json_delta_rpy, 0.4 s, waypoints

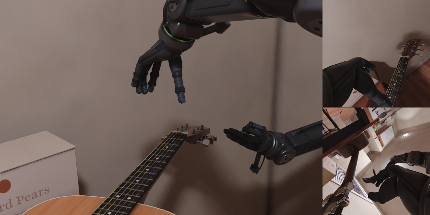R 419 169 835, 58 69 43, -81 52 25, 22, tips 13 22 105, 20 56 106, 5 57 105, -9 33 55, -17 33 50. L 383 408 995, 0 0 -100, -100 0 0, 81, tips 13 10 103, 18 -89 104, 3 -90 105, -11 -90 102, -24 -88 86. Camera -219 906 1224, 74 -60 -31, -64 -77 -3

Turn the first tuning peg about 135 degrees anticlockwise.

{"right": {"position": {"x": 4.0, "y": 20.7, "z": -20.3}, "rotation": {"roll": 12.7, "pitch": 39.3, "yaw": -4.6}, "thumb": {"thumb_x": 0.2, "thumb_y": 0.0, "thumb_z": 0.0}, "middle": {"middle_x": 0.0, "middle_y": -1.7, "middle_z": -0.8}, "ring": {"ring_x": -0.1, "ring_y": 0.1, "ring_z": 0.7}, "little": {"little_x": 0.2, "little_y": -0.1, "little_z": 0.8}}, "left": {"position": {"x": 0.0, "y": 0.0, "z": -0.1}, "rotation": {"roll": 0.1, "pitch": 0.0, "yaw": 0.0}}}
